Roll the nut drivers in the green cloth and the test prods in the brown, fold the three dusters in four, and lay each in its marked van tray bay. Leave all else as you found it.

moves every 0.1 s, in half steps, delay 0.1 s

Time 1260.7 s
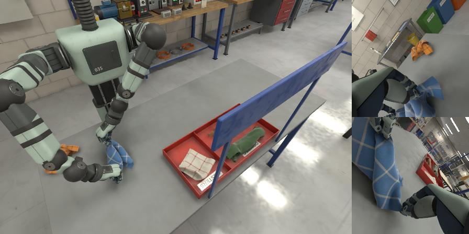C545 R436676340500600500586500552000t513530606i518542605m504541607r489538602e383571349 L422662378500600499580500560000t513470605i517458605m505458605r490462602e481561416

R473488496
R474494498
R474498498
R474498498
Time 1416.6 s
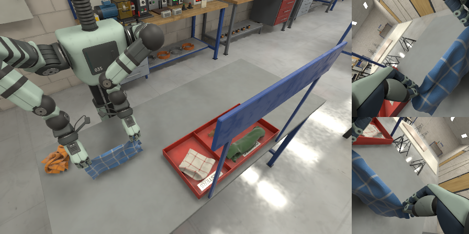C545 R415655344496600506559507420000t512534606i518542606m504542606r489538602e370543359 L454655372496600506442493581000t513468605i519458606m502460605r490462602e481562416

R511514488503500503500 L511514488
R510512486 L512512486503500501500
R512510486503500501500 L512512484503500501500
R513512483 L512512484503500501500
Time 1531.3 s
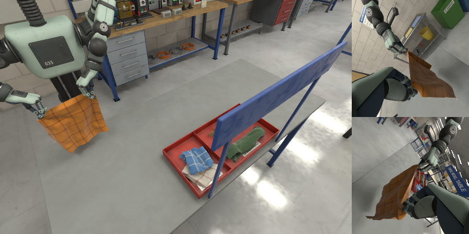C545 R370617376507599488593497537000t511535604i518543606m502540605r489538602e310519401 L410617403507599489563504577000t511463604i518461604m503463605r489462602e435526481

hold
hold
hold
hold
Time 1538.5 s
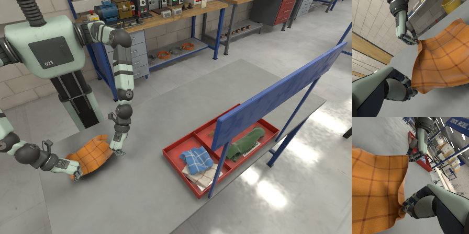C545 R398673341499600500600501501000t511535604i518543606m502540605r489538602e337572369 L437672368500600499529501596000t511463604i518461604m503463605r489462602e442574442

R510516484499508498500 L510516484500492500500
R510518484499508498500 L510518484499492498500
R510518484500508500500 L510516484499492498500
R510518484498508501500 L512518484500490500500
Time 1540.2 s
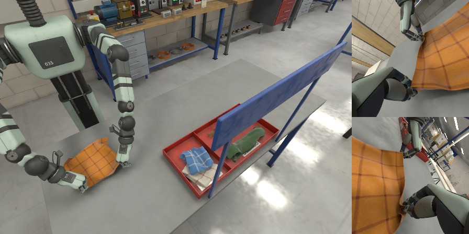C545 R404682332500600500599500488000t511535604i518543606m502540605r489538602e340586369 L442682359500600500515500599000t511463604i518461604m503463605r489462602e438588437

hold
hold
R496500493497502499500 L496500493498498501500
R493500485497506497500 L493500483497496499500
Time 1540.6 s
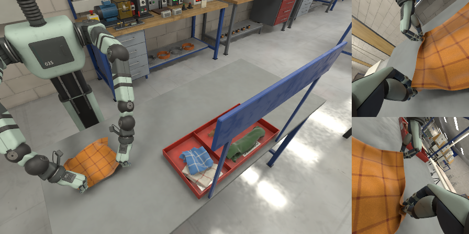C545 R404681333500600500599500488000t511535604i518543606m502540605r489538602e340586369 L442682359500600500515500599000t511463604i518461604m503463605r489462602e438588437

R490500482497506497500 L489500480497494497500
R488500481495506497500 L488500481495494497500
R488500481495506497500 L488500483495494497500
R490500482497506497500 L490500482495494497500
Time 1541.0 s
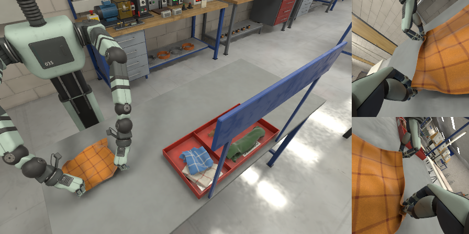C545 R402682328502600497599497484000t511535604i518543606m502540605r489538602e339588369 L440682355502600498512502599000t511463604i518461604m503463605r489462602e435590435

R491498484497506497500 L492500482495494497500
R490498482495506497500 L490498482495494497500
R489500480495506497500 L490498482495494497500
R488500481495504497500 L488500483495496497500
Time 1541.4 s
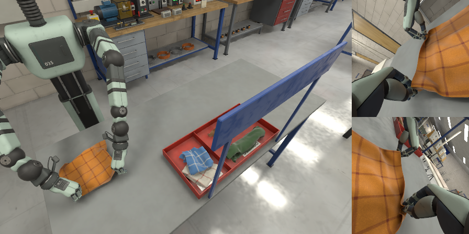C545 R400682323504600494598495479000t511535604i518543606m502540605r489538602e337590368 L438682349504600494507506600000t511463604i518461604m503463605r489462602e431593433

R489498480494504496500 L488500481494496496500
R489498480494504496500 L489498480494496496500
R490498482495506497500 L489498480495496497500
R489500485495506497500 L491498484495496497500
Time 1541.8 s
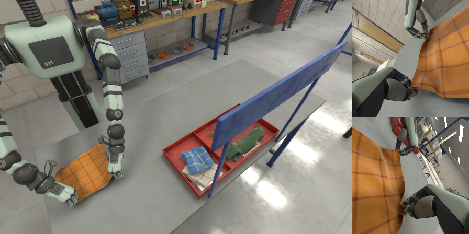C545 R398683318507599490597491476000t512535604i518543606m502539605r489538602e335592367 L436683344507599490504509599000t511463604i518461604m503463605r489462602e427597431

R493498492 L494498494496496499500
hold
L499498504
hold
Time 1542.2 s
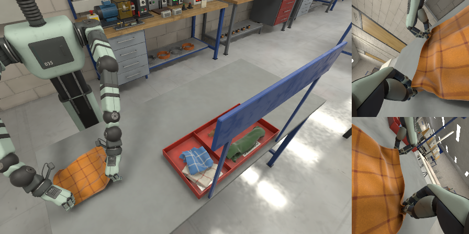C545 R397683316507599488596490474000t512535604i518543606m502539605r489538602e334592367 L435683342507599488502511599000t511463604i518461604m503463605r489462602e425598431

hold
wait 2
R501496504
hold
hold
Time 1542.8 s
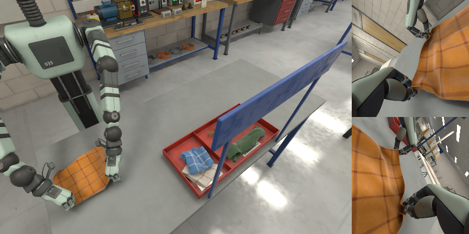C545 R397683316507599488596490475000t512535604i518543606m502539605r489538602e334592367 L435683342507599488502511599000t511463604i518461604m503463605r489462602e425598431

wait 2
Rt504524488i498484492m502495496r500502501 Lt505479489i497513493m502504497r500498500
Rt502507496i499498498m501505499r499509501 Lt503495497i499499500m500494500r499491501
Rt501488500i500513500m501518501r500521501 Lt502514501i500483502m500481501r499477502
Rt501480501i499518500m501518501r499519500 Lt501522501i500480501m499478500r499476501
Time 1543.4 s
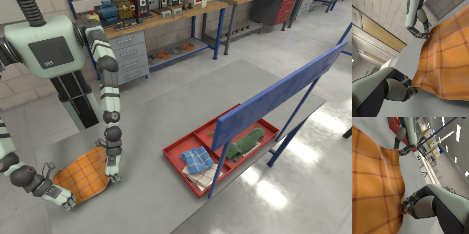C545 R397683316507599488596490475000t512535603i518547606m503546605r489546603e334592367 L435683342507599488502512599000t511463603i518457605m503456605r488453604e425598431

Rt501478501i499518499m501514500r500513499 Lt502526501i499480500r500485499
Rt500487500i500511499m501510499r501508499 Lt501515500i499487499m500490500r501494498
Rt500496500i500504500 Lt500505500i499495499
Rm500503500r501504500 Lt500499500
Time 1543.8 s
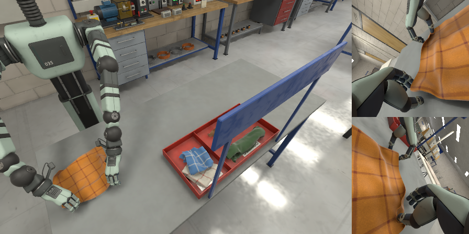C545 R397683316507599488596490474034t513515604i517563605m504561605r489561602e334592367 L435683342507599488502511599035t513486604i518437605m503439605r489438603e425598431

Ri500499500
hold
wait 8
R499484503 L504484505
R498472501 L508470506
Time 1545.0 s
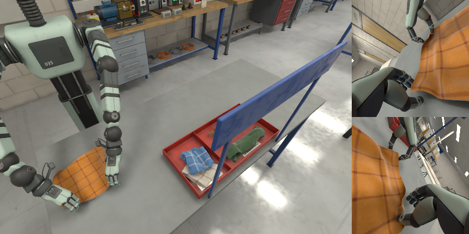C545 R397682316507599488596490475034t513516605i517562605m504563605r490563602e334592367 L435683342507599489502511599034t513484604i517437605m503438605r489437602e425598431

R496466501 L509464508499502498500
R495466504500502500500 L507464508502500499500
R492468507505510503500 L497466511505490503500e509476501
R487472511509520503500 L488470516506480506500e504470499
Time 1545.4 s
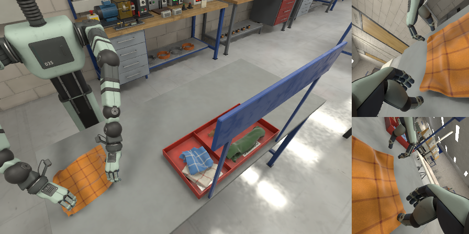C545 R396675316506599489595491471034t513516605i517562605m504563605r490563602e334583366 L437675343507599490499510600034t513484604i517437605m503438605r489437602e429589431

R483470514512526505500 L485472519509476508500e499470496
R482470514512526505500 L483470520509476508500
R483470514510526505500 L483470520509476510500
R483474514510526505500 L483474520509476508500
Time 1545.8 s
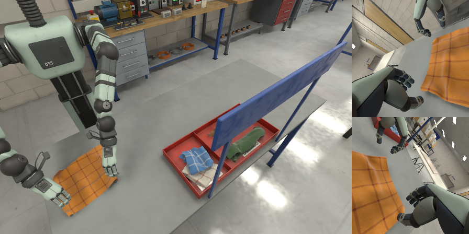C545 R393669318502600497588497453034t513516605i517562605m504563605r490563602e333573367 L433669347502600497481503598034t513484604i517437605m503438605r489437602e429581431

R480484521508524504500 L479486526506476504500
R474498525503522501500 L474498531503476501500
R473504528500520500500 L471504535502476499500
R472504530498520501500 L471504535500476500500
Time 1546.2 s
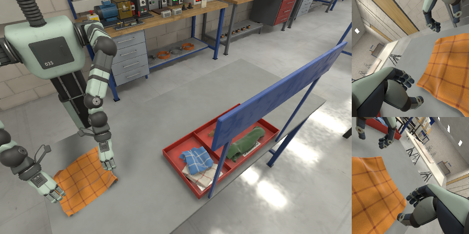C545 R388668322500600500580500440034t513516605i517562605m504563605r490563602e332568368 L429668352500600500465500594034t513484604i517437605m503438605r489437602e428577431

R472504530498520501500 L469504535500476500500
R473502528500520500500e489492497 L471504535500476500500
R474504530500520500500 L471504535500476500500
R475504527500518500500 L473504534500478500500
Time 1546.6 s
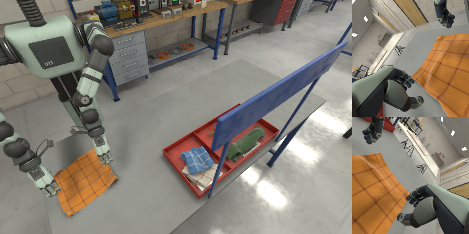C545 R382669328501600500569500428034t513516605i517562605m504563605r490563602e329564368 L422669359500600500449501586034t513484604i517437605m503438605r489437602e426575431

R483502518500512500500 L482504523500486500500
hold
hold
hold
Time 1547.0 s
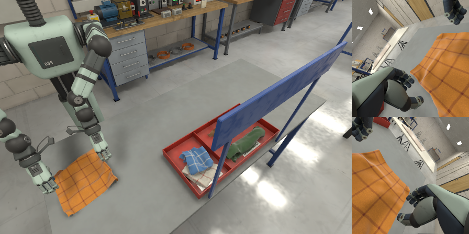C545 R379669330501600500564499423034t513516605i517562605m504563605r490563602e328562368 L419669362501600500441501581034t513484604i517437605m503438605r489437602e425576430

hold
hold
R499512503501492502500 L481512494501502502500
R499526503501486502500 L463526485501504502500
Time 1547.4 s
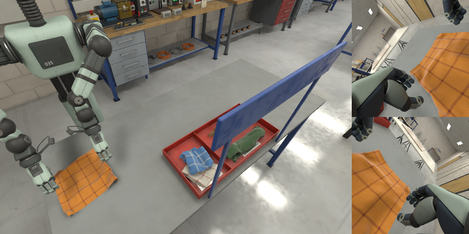C545 R379670331501600500565500424034t513516605i517562605m504563605r490563602e328562368 L419670362501600500442501581034t513484604i517437605m503438605r489437602e425575430

R497534499500484500500 L457532478500504500500
R497536499500484500500 L459534478500504500500
R498548501500484500500 L465546484500504500500
R499554504500486500500 L474554490500504500500
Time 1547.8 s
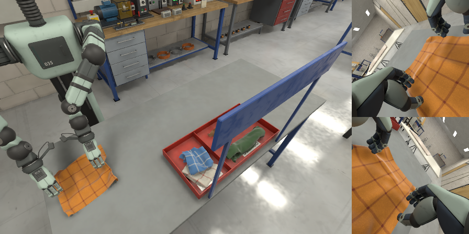C545 R379680330500600500574500433034t513516605i517562605m504563605r490563602e329571366 L409679357500600501444499583034t513484604i517437605m503438605r489437602e415585425

R501536504 L486538496
R503510503
hold
hold
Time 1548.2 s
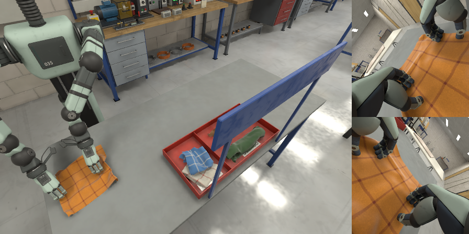C545 R379685330500600501577500436034t513516605i517562605m504563605r490563602e330575365 L408684356500600501445499584034t513484604i517437605m503438605r489437602e412590424

hold
hold
R500500500
R500500500 L501498502
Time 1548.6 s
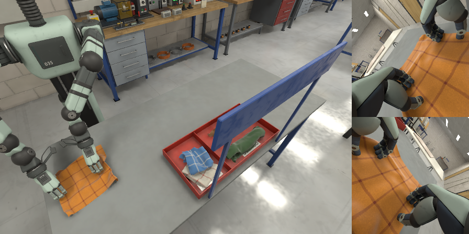C545 R379685330500600501576500436034t513516605i517562605m504563605r490563602e330576365 L408684356500600501445499584034t513484604i517437605m503438605r489437602e412590424

hold
L501498504
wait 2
L501500502
R499502503 L501504502
R499504503 L501506504
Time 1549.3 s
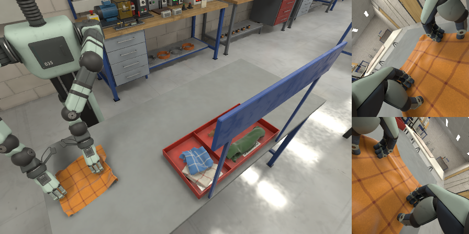C545 R379685330500600501576500436034t513516605i517562605m504563605r490563602e330576365 L408684355500600501445499584034t513484604i517437605m503438605r489437602e412590424

R501504502 L501506504
R501504504 L501506504
L499508504
hold
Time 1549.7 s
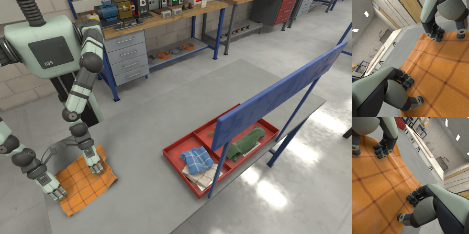C545 R379685330500600500576500435034t513516605i517562605m504562605r490563602e330577365 L408685355500600500445500584034t513484604i517438605m503438605r489437602e412591424

R501506502 Lm500499500
Li500500501
Lm501498501
Lt499500501
hold
Rm500501501 Li501499500
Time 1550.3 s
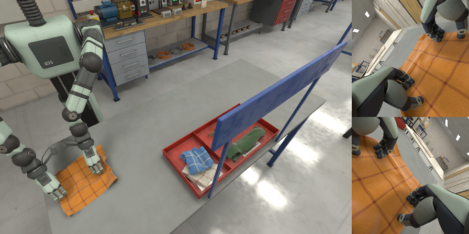C545 R379685330500600500576500435034t512516605i517562605m504562605r490563602e330577365 L408685355500600500445500584034t513484605i517438606m504437605r489437602e412591424

hold
Rt501501500i500501501 Lm499499500
Rt501501499m499502501 Lt500500499i500499500
Rt500504499i500497500m500497500r500496500 Lt500495499i500504500m500503500r500504500
Rt500505500i500494500m500495500r500495500 Lt500494500i500505500m500505500r500505500
Rr500495500 Lt500496500r500505500
Rt500503500i500494500m500495500r500495500 Lt500496500i500505500m500505500r500505500
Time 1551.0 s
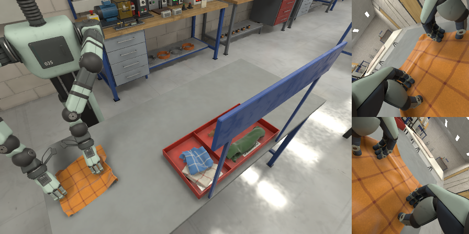C545 R380685329500600500576500436029t513518604i517560605m503560605r490560602e330577365 L408685355500600500445500584029t513481604i518439605m504439605r489440602e412591424

Rt500504500i500494500m500495500r500495500 Lt500496500i500505500m500505500r500505500
Rt500504500i500494500m500495500r500495500 Lt500496500i500505500r500505500
Rt500504500i500494500m500495500r500495500 Lt500496500i500505500m500505500r500506500
R497506505t500504500i500494500m500495500r500495500 Lt500496500i500505500m500505500r500506500
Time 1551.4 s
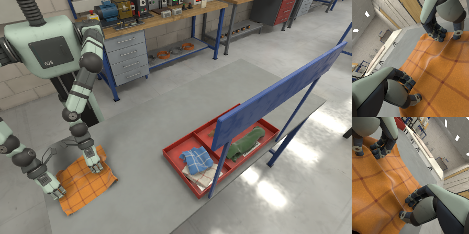C545 R379685330501600500576500436019t513522604i517553606m503554605r490554602e330577365 L408685355500600500445500584020t513477605i518445605m504445605r489446602e412591424

Rt500504500i500494500m500495500r500495500 Lt500495500i500505500r500506500
Rt500504500i500494500m500495500r500495500 L500506506t500495500i500505500m500505500r500506500
Rt500505500i500494500m500495500r500495500 Lt500495500i500505500m500505500r500506500
Rt500505500i500493499m500495500r500495500 Lt500494500i500505500m500505500r500506500
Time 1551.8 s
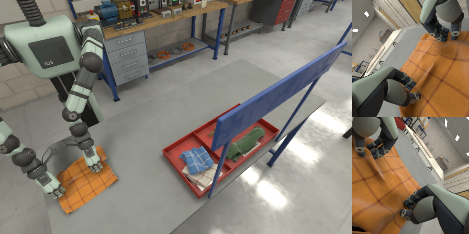C545 R380685330501600500576500435007t513527604i517546606m503548605r490548602e330577365 L408685355500600500445500584009t513473605i518451605m504451605r489454603e412591424

Rt500505500i500493498m500495500r500495500 L501508504t500494500i500505500m500505500r500506500
Rt500506500m500495500r500494500 Lt500494500i500506500m500505500r500505500
Rt500507500m500494500r500494500 Lt500497499i500506499m500505500
Rt500503499i500498499m500496499 L501506504i499507498m500505500
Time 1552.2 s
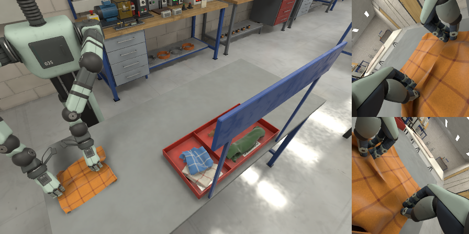C545 R379685330500600500576500436001t512529605i518542606m503543606r490541603e330577365 L408685355500600500445500584001t512470606i518456606m504457605r489461603e412591424

Rt501515495i499493497m500496498 Lt501494498i499503499m500500499
Rt503525490i499488495m501493496 L501508504t502483495i499507497m500502498
Rt504531485i498484492m501491495 Lt503473489i498513494m500504496
Lt505468485i498517492m501507496
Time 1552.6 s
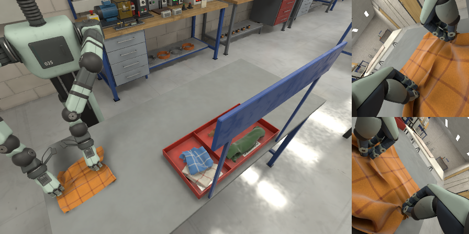C545 R379685330500600500576500436000t512534604i517539604m503541605r490538602e330577365 L408685355500600500445499584000t512469605i518457606m503458605r489462603e412591424

L502506506m501507496
Lt504470485m501508496
L504508505i496517492
hold
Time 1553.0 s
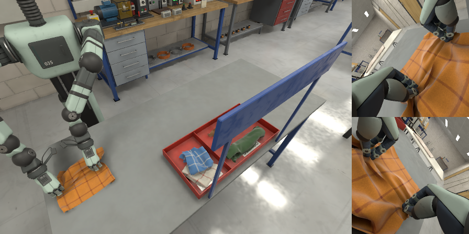C545 R379685330500600500576500436000t511536604i518538604m504540605r490538602e330577365 L407685355500600500445500584000t512466605i519457606m505458605r489462603e412591424

Rt506522488
L502508506
R499506503
hold
L502506506
hold
L502508506
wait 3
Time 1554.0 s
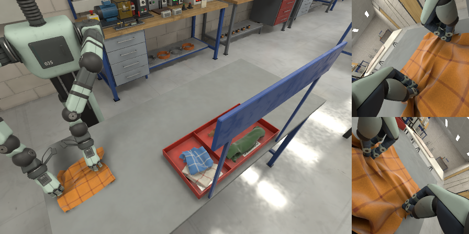C545 R379686330500600500576500436000t511540602i518537604m504539604r490538602e330577365 L408685355500600500445500584000t513466605i520457606m506458605r489462603e412591424

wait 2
R499496503 L502496506
R499484503 L502486506502502499500
R499474503 L501476504
R499468504498498501500 L499470504
R500470506 L498472507
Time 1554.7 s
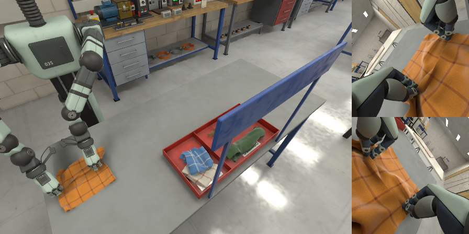C545 R379682329500600500577500436000t511540602i518537604m504540605r490538602e329573366 L408682355500600501446499584000t513466605i520457606m506458605r489462603e413587424

R499472504500500500500 L500474506
R499476503t503509496i499497498m500498498r500504500 L503476503
R500476500 L503476501
R501478502t504511496i499495498m500497498 L503476503
